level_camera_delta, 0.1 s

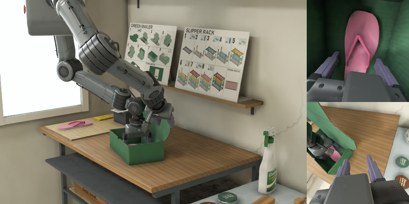R 45 490 1759, 25 68 69, 93 4 -38, 45. L -76 678 1969, -3 100 8, 95 0 31, 94. Base. Camera 695, 0 23 97, 100 0 0

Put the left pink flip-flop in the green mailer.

L500487500500500500500 B500500500
